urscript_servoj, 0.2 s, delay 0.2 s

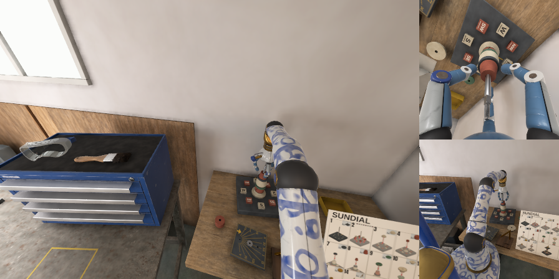R joints -6 47 -8 55 5 79 -7, 652 22 212, 0 -1 -100, 99 12 0, 51, tips 0 -34 146, 29 17 147, -29 17 147. Torso joints 575. Base. Camera 27 171 771, 82 19 -53, 23 -97 0
servoj([-0.1074, 0.8152, -0.1387, 0.9543, 0.0899, 1.3810, -0.1278])
rq_move(163)
set_thumb([0.000, -0.034, 0.146])
set_index([0.029, 0.017, 0.147])
set_middle([-0.029, 0.017, 0.147])
set_torso([0.575])
set_base([0.000, 0.000, 0.0000])

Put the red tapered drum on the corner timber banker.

servoj([-0.1085, 0.8172, -0.1375, 0.9913, 0.0900, 1.3412, -0.1291])
rq_move(164)
set_thumb([0.000, -0.033, 0.146])
set_index([0.028, 0.016, 0.147])
set_middle([-0.028, 0.016, 0.147])
set_base([0.000, 0.000, 0.0004])
